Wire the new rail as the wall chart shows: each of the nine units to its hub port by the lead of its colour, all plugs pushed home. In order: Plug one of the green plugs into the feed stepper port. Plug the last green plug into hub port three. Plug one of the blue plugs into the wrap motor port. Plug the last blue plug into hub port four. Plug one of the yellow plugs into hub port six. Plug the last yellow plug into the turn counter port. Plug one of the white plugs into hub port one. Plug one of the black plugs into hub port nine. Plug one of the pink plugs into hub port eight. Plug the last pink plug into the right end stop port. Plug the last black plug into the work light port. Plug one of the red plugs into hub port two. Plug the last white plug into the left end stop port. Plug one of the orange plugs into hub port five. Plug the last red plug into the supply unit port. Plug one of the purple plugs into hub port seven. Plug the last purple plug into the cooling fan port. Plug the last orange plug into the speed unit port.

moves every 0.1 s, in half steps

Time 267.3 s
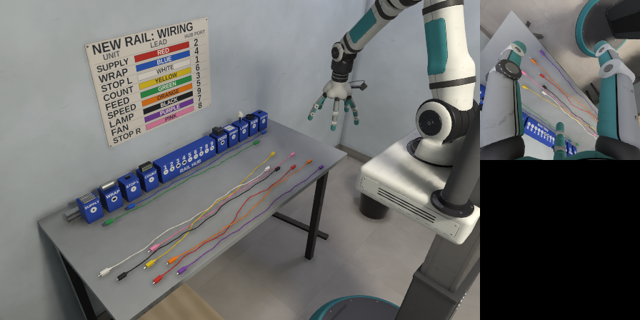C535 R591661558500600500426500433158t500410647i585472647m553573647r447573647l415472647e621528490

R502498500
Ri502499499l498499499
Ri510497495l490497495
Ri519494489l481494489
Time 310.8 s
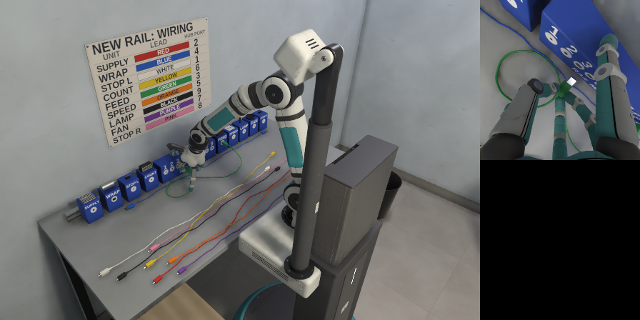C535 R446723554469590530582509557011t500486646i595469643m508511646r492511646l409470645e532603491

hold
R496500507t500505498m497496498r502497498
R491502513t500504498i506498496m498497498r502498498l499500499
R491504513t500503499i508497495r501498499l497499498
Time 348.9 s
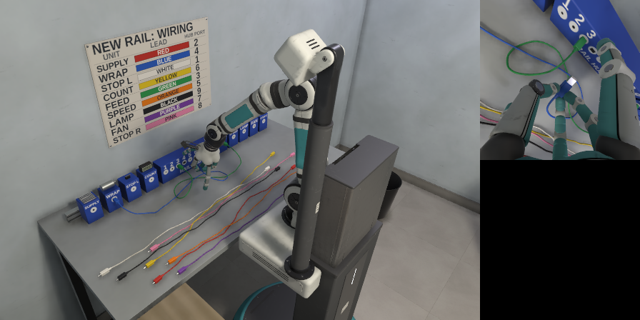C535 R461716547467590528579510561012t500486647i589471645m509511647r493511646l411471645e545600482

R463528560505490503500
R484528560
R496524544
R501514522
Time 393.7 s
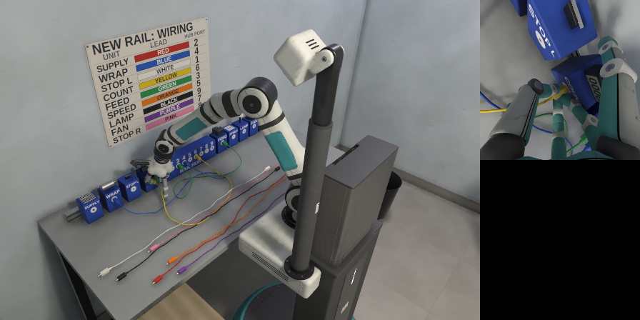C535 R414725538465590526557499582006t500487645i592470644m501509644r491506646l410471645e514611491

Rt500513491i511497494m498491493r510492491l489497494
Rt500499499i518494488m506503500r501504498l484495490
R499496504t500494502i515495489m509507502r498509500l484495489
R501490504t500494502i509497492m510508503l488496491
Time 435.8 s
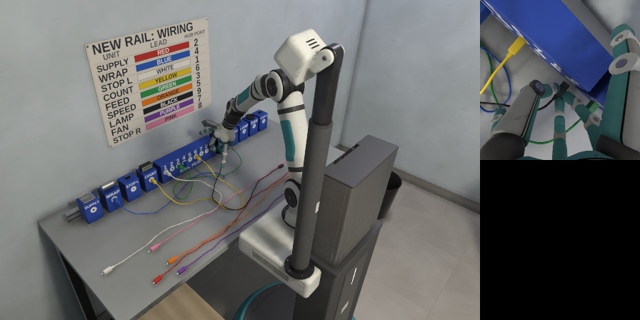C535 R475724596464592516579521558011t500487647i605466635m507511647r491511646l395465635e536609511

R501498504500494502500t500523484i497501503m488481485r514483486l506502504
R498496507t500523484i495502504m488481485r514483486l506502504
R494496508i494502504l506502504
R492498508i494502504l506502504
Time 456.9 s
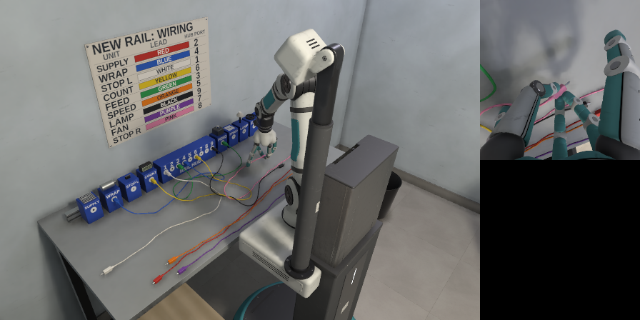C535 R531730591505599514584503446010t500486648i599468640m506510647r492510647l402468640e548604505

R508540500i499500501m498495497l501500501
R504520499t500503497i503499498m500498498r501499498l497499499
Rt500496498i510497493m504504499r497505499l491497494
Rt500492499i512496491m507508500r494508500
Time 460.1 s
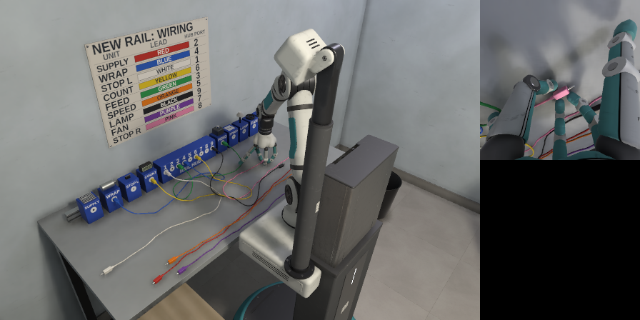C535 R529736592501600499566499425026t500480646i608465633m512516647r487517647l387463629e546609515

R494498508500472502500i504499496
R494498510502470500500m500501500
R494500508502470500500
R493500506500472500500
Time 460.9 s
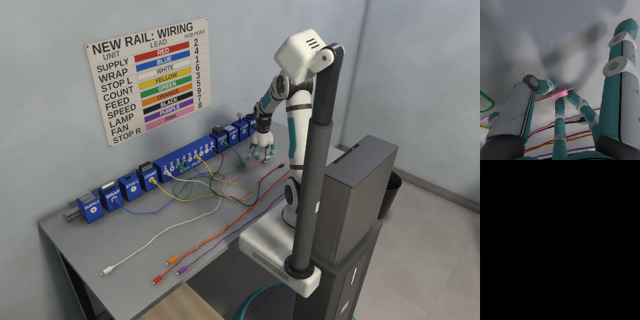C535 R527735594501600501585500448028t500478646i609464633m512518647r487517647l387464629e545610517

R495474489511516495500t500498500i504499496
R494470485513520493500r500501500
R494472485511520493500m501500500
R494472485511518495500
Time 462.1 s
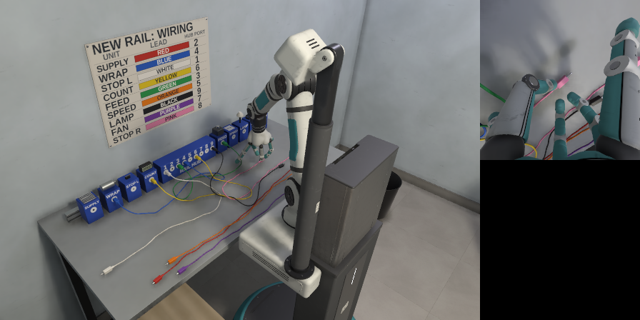C535 R525730591510599511565502424025t500479646i610464632m512517646r488517646l388464630e545606507

R504530501500512500500i503499497
R502528500502506500500t500502499i500500499m499498499r502498499l501500500
R502520500t500500501i501500499m500499500r500499500l498499498
R502512500t500501500r500499500
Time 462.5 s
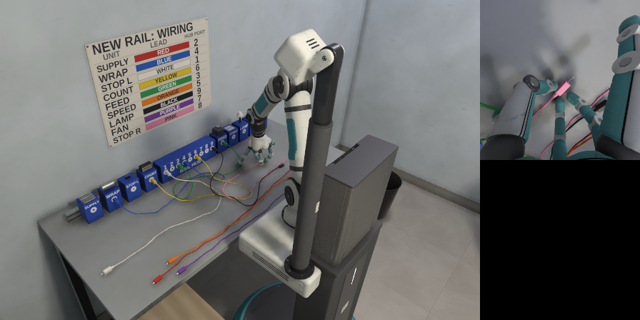C535 R526736592511599511561502421023t500480646i611464630m511516646r489515646l392465633e543608511

Rt500503499i499500501m498498499r502498499l497499497
R500504500t500502500i501500500m499499500r501499501l497499497
Rt500503501m498497501r501498501l497499497
Rt500502501m498498501r500498502
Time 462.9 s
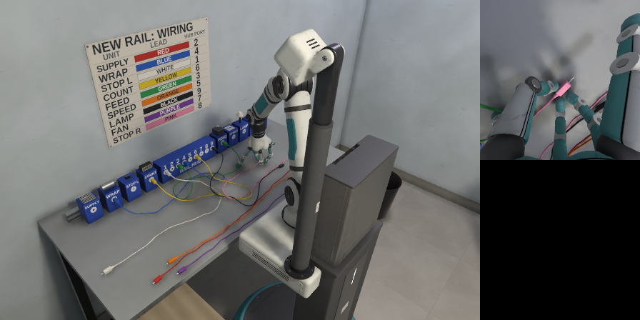C535 R526736591511599511562502421018t500483647i613464629m510514647r491513645l390464632e543608512

R502502500t500504500m497497500r500498501
R502504500t500505500m497496500r501498501
Rt500505500m497496500r501497501
Rt500501500m497496500r498502501
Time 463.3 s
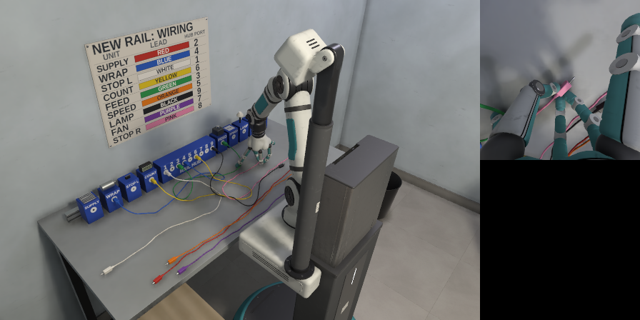C535 R526736591511599511562502421011t500486647i613464629m508511647r493511646l390464632e543608511

R502498500t500502499m499498499r499500500
R502490500t500506497i498500501m497495497r501497499l498500498
R502474500t500510495i495501504m495493495r504494497l501501501
R500462500t500511494i494502505m494491494r505493496l505502504
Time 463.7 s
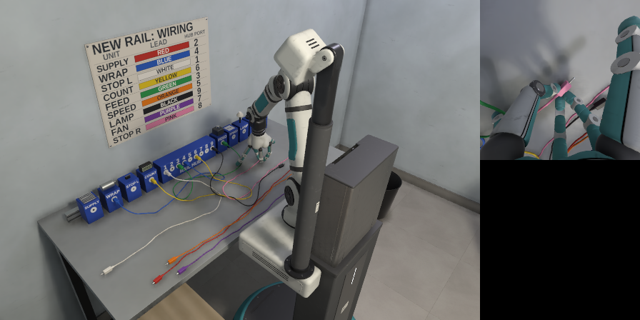C535 R526733592511599512562502421009t500488647i610464631m507510647r493510646l392465634e544607510

R502458500i494502505l506502505
R502460500t500509495i494502505m495493495l505501504
R502476500t500507496i494502505m496494496r503496497l503501502
Ri494502504
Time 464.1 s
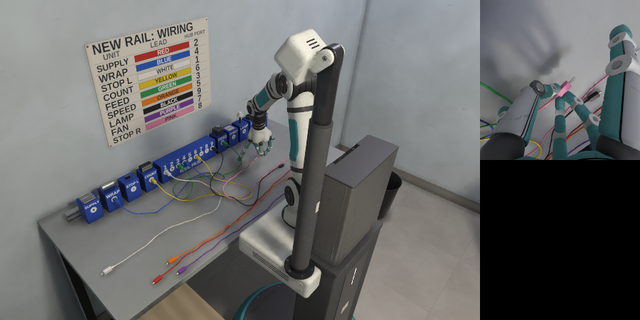C535 R526726592511599512562503421009t500488646i603467637m507510647r493510646l399467639e545605506

Ri494502504
R501498498i494502504l503501502
R500494498i493502504l504501502
R495480495500494502500i493502504l504501502
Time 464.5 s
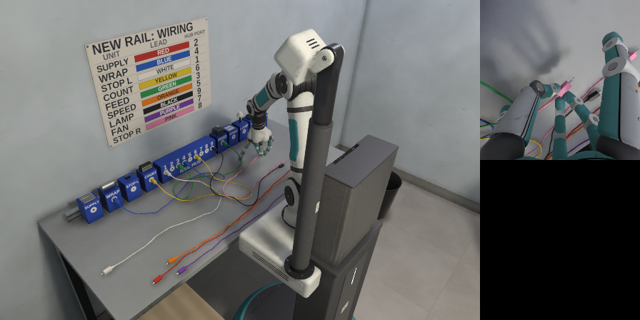C535 R525726592511599512562502422009t500488646i595469642m507510647r493510646l403469641e545605506

R486464493501486504500
R475462490501474504500i495502502l504501502
R464468486501462506500l505502502
R453478485504454507500
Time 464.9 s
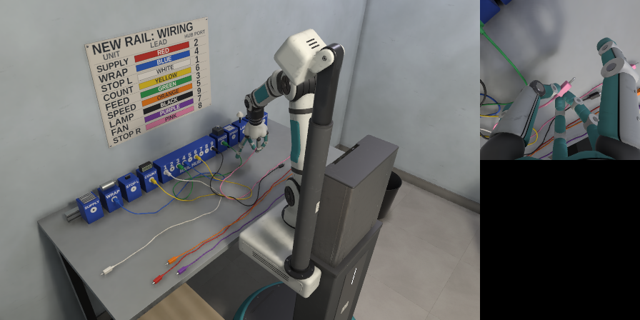C535 R520719590505599514575505435009t500488646i590471645m507510647r493510646l407470643e546603500

R448484482506448507500t500509495m495493495r504495497l504501502
R442488481510444506500t500510495m495492495r504494497
R440492482510442506500
R440496482512442505500m495491495r505493496
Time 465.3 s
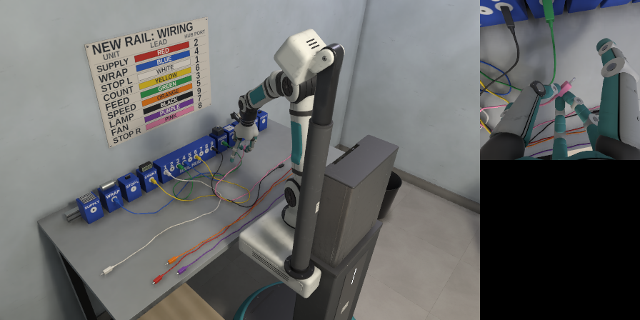C535 R505716586493598521597512477009t500488647i589471645m507510647r493510646l410471645e546602495

R440500482514442505500
R438502482515442504500
R437504485517442504500
R437508487519446504500
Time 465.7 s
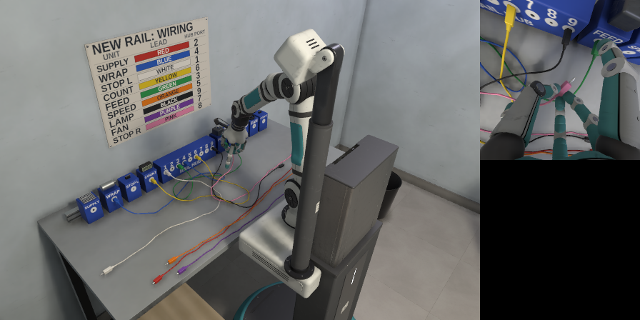C535 R490717582480594527596514523009t500488647i589471645m507510647r493510646l411471645e545601492

R442510489519452502500
R447512494516458500500
R453514501515466501500
R461518508511476502500
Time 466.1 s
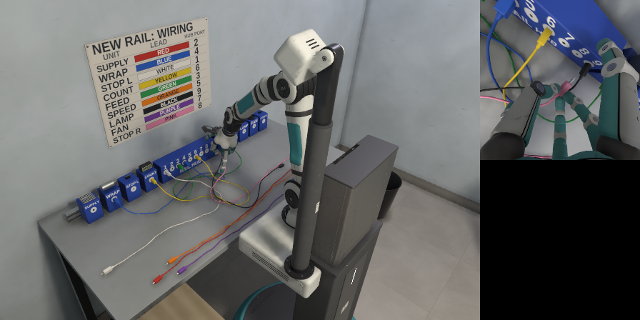C535 R479720581472591531587510549009t500488647i589471645m507510647r493510646l411471645e542602494

R470518511506484501500t500509495m495493495r503495497
R485512508t500507496m496494496r503496498
hold
R502496500500500502500r503496497
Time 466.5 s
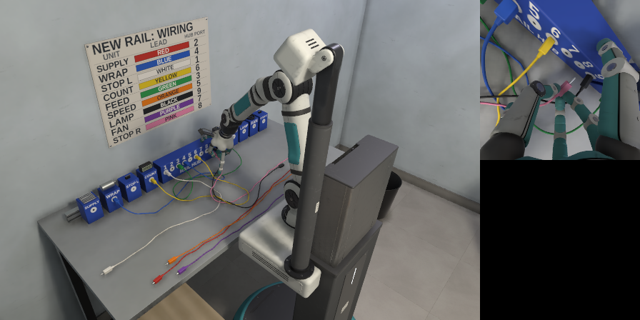C535 R475723583470590531583508555009t500488647i589471645m507511647r493510646l411471645e539603498

hold
hold
R497502505m496494497r502496498
R491504513t500505497i502499499m497495497r502497498l498500499
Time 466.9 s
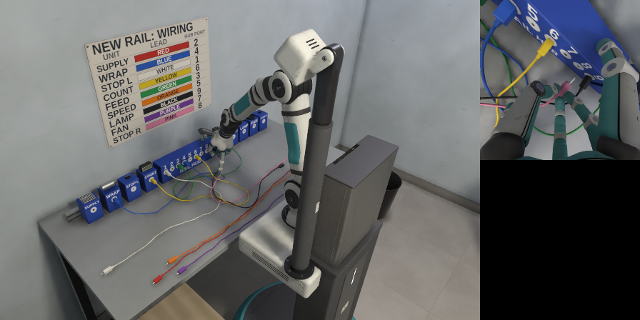C535 R474723584470590531583509555009t500488647i589471645m507511647r492511646l411471645e539604498

R491506513t500504498i505498498m498496498r501498499l495499497
R494508508i508497496l493498496
R497512505500498500500t500504498i508497496l492497496
R499514504i506498496l493498496
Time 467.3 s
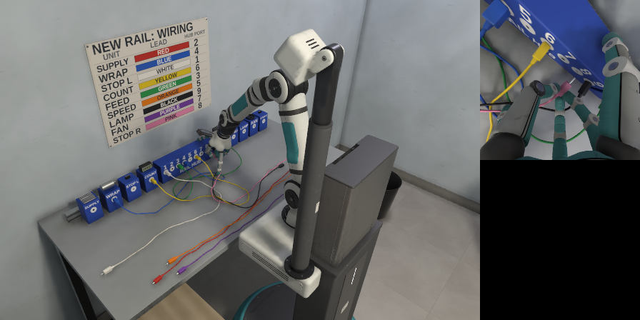C535 R472726586470590531582509556010t500487647i597468641m507511647r492510646l403468641e537605501

R500510502t500504498i504499497l495498497
Ri504499498l496499497
Rt500503498i503499498m498497498r501499499l496499497
Ri503499498
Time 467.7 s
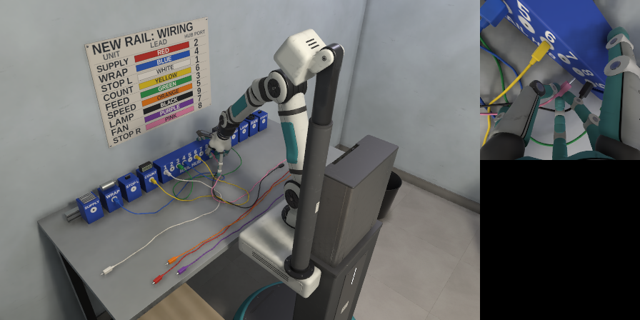C535 R472727586470590531582509556010t500487647i602467638m507511647r492511646l399467638e536605502

Rm499497498l497499498
R500498500l497499498
R495498505500500498500t500503499i502499499
R490500511499500496500
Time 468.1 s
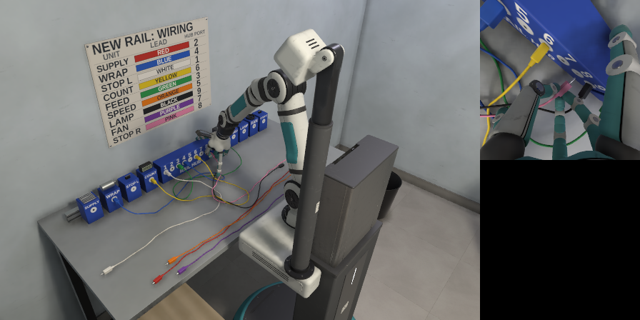C535 R471727587471591531582508556010t500487647i604466636m507511647r492511646l397467637e536606503

R488498511
R492496508
R498492507500498498500i501500499r501499500l499499499
R501490504497496497500
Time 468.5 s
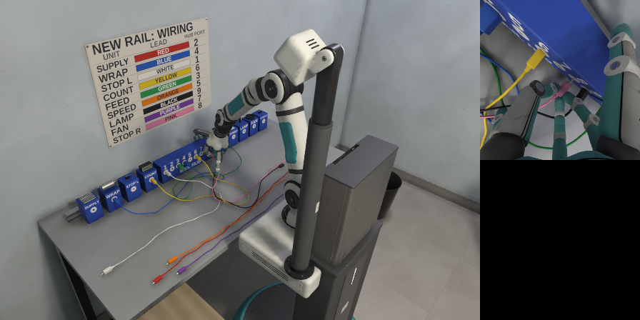C535 R470726588472591530582507557010t500487647i605466636m506511647r492511646l396466636e534607504

R499490504495496497500
R499488506495498497500
R501488504497498497500
R499488504497496497500l499500500
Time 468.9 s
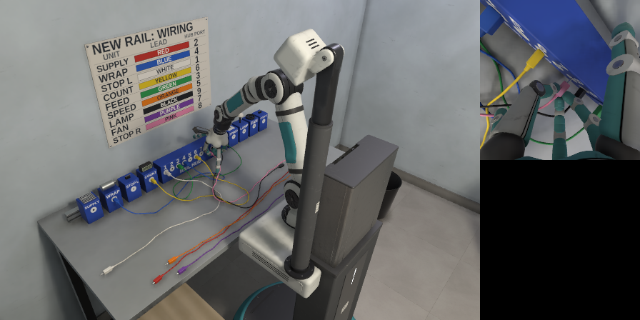C535 R470724589474593526581506558011t500487647i606466635m507511647r491511647l395466636e534607505

hold
hold
hold
Rt500509495m496493496r505495496l499500499
R502498501500498500500t500517489i497501502m492487491r510488491
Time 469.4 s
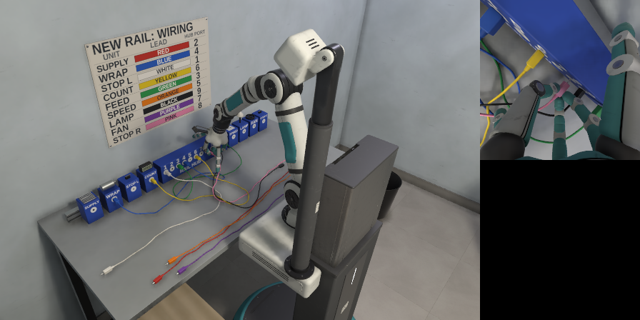C535 R469724589475594525580506559010t500487647i606466635m506511647r491511647l395466636e534607505

R501498504t500525483i494502504m487481486r514482486l502501502
R498498507t500525483i494502504m487481485r514482486l506502504
R494498508t500524483i494502504m488481485
R492498510i493502504l505502504
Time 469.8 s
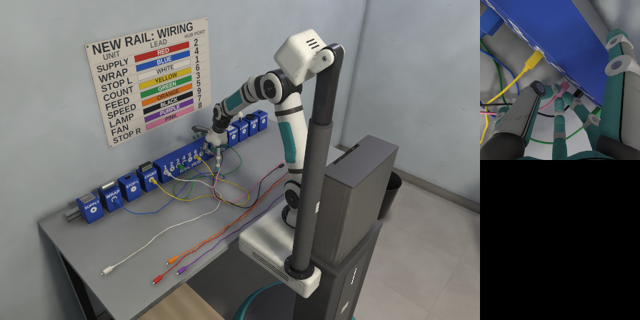C535 R469724590475594524580506560008t500489646i600467639m505510646r492510646l398467638e533608506

R494498510i493502504l506502504
R492496510i493502504
R491496513i494502503l502501501
R489498515l501501501
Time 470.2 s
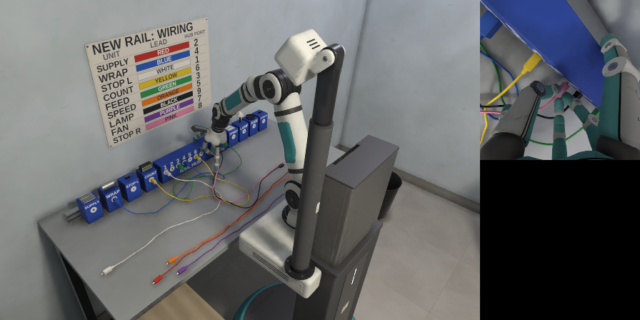C535 R468724590475594524580506560008t500489646i594469643m504510646r490510646l404469642e532608507

R487498515l502501501
R489498513
R489498515i498501501r515482485l501500500
Rl501500500
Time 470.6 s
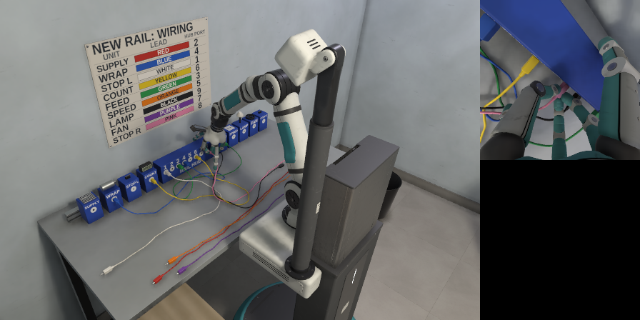C535 R467724591475594523580506560009t500489646i591471644m504511646r490510647l406470644e532609508

Rl502500501
hold
Rl503501501
R500500502500500500500
hold
Rl501501500
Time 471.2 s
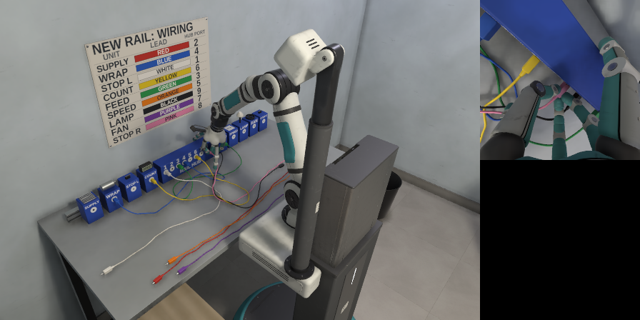C535 R467724591476594523580506560008t500489646i591471644m504511646r490510647l410471645e532609508

hold
R502498500500500500500
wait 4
R502498500
hold
hold
hold
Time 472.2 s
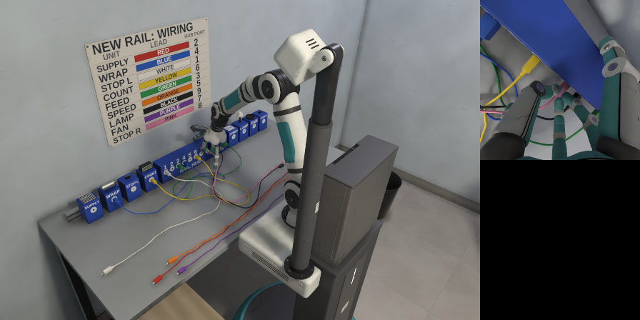C535 R468724591476594523580506560008t500489646i592471644m504511646r491510646l411471645e532608508

R500498502t500522485i499500501m490481486r514484486l499499500
R494498510502500501500t500512491i504498498m495489492r509490492l492497496
R491498515503500503500t500499498i510496494m503499498r502500498l485495492
R491498513t500492501i516494489m507504500r499505500l482494489
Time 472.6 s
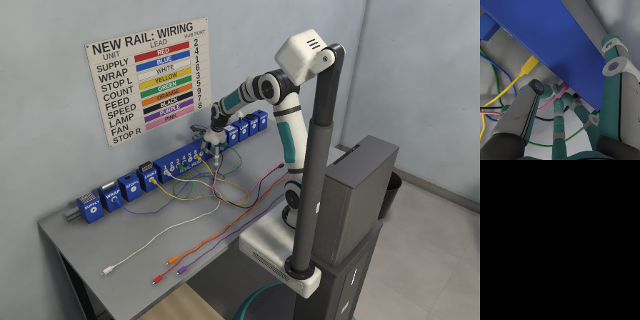C535 R467724592475594523580506560012t500487645i598468640m505511645r488512647l400468640e532609508

Rt500492501m508505501r500505500l484495488
Rt500493502i511497492m507506502r500504500
R499498502502500501500t500498501i507498494m509505503r499502500l496499497
Rm510505504r499500500l496499496
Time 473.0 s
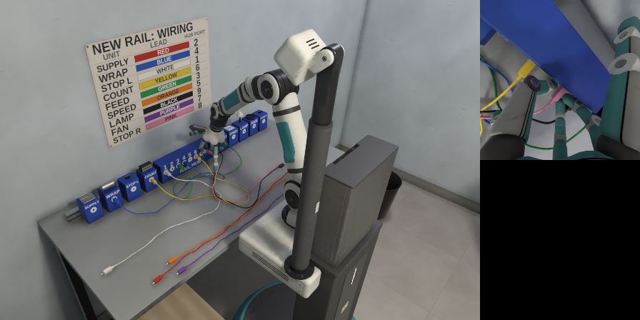C535 R466724592475594524580506560020t500480647i611464631m505513644r489516646l390465632e531609508

R501494504i502499498m511506504l497499497
R502488501m512506505
R504482499t500498499m514507504r499501500
R507472496t500498500m514506504
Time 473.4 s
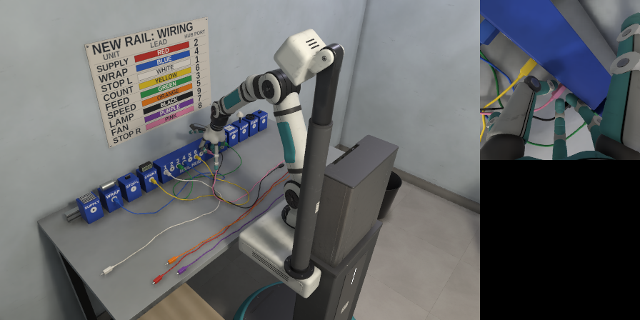C535 R467722592474594525580506560025t500480646i613463629m510519647r488516646l388464630e532608507

R515466494500502500500t500498500m514505502r499502500
R531460492498508500500t500498500m513504501r499502500
R554464493494516499500m506502500r499502500
R578470499490528500500m495498499
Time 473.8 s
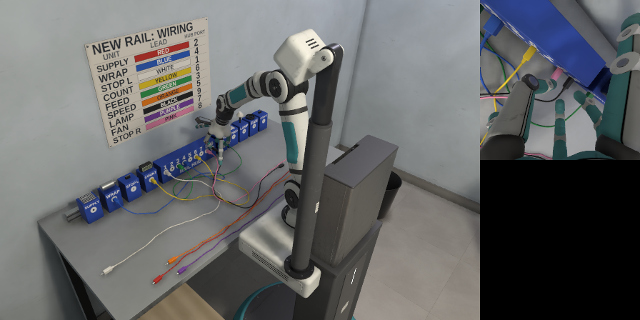C535 R475714591476594524585508552035t500477646i613463629m523522648r487518646l388464629e537605502

R598480507485540499500m491497498
R614490513485550499500
R624498517485556497500m496498499
R628502518485560497500
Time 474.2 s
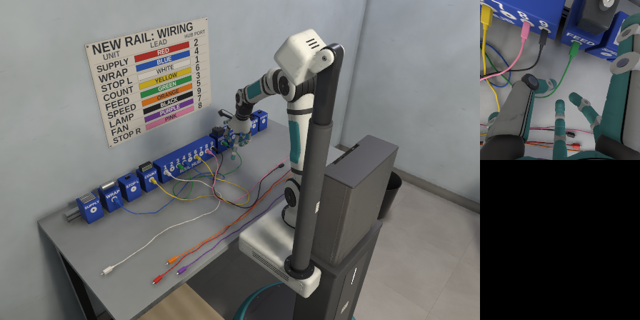C535 R501713594485597521598512514031t500477646i613463629m514519646r487518646l388464629e544603499

R628506520487560497500m499499500
R630510520491560496500
R628514520491562496500
R626516521493562496500
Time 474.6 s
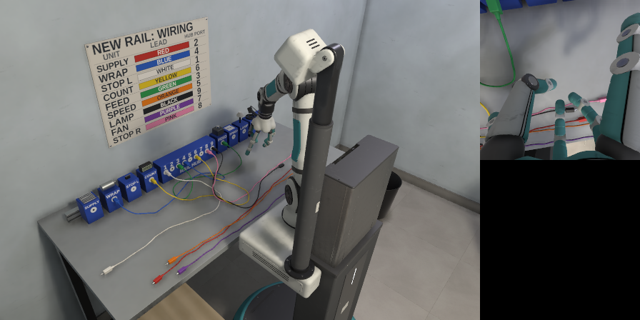C535 R529715598495598517594510467030t500477646i613463629m514519646r487518646l388464629e549603501

R623520522494558493500
R616524519496554493500
R601526519499550494500
R582528517499540496500
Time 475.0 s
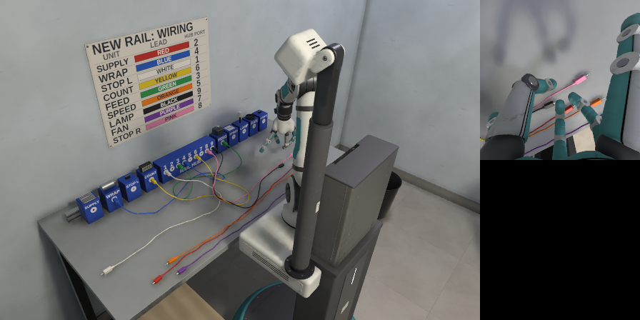C535 R553721603505599514574506433030t500477646i613463629m514519646r487518646l388464629e554605507

R563530511499530496500
R541532507501520496500
R521526503501510498500
R509512502501504498500
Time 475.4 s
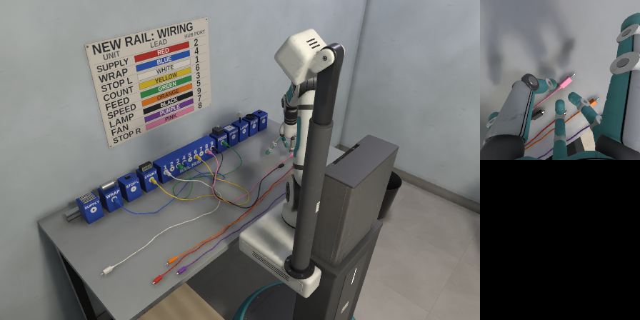C535 R561727604508599513565505424030t500477646i613463629m514519646r487518646l388464629e556607512

hold
R500498498
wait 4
R500498498
hold
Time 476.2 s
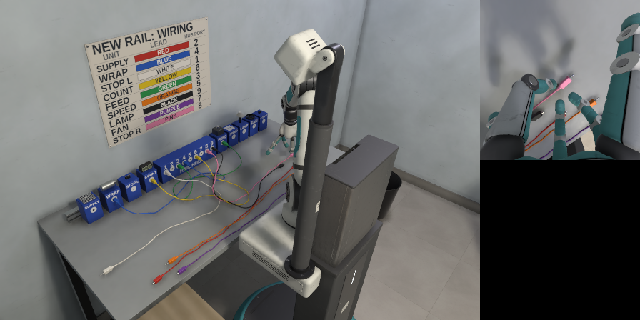C535 R561727604509599514565505424030t500477646i613463629m514519646r487518646l388464629e555607512

hold
R509516496498506499500r500499500
R517534494496510499500t500503500m498497500r502497500
R513538495498508499500t500503499i499500501m498498499r502498499l501500501
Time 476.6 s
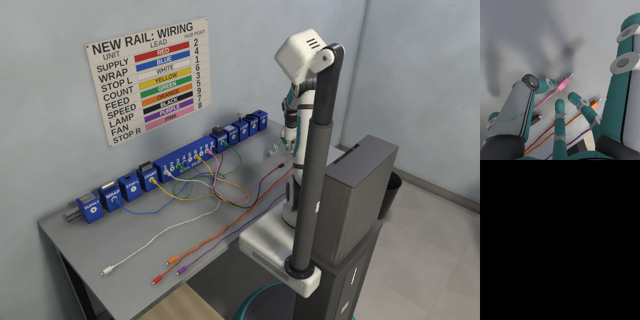C535 R563731604510599511562503422029t500478646i613463629m513518647r487518647l387464629e556608515

R505530497t500501500i500501500m499499500r501500500l500500499
R501520498i500501500r501500500
R500510498t500503499i498501501m498498499r502497499l501500501
R500506498t500500501i500499499m500499500r500499500l499499499
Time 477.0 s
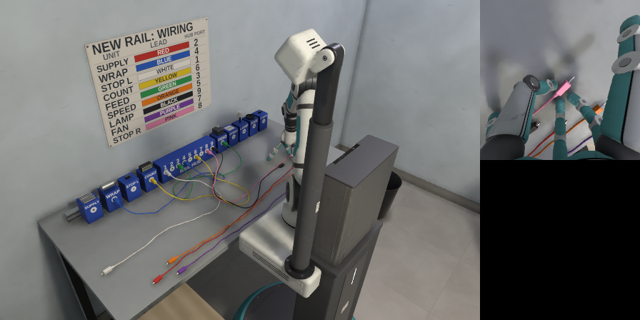C535 R563736604511599511561502421025t500480646i612464630m512517646r489516646l388464629e556610517

Rt500503501i501499499m498497501r501497501
Rt500503501m498497501
R502502500t500505500m497496500r501498501
Rt500506500m496495500r502497501
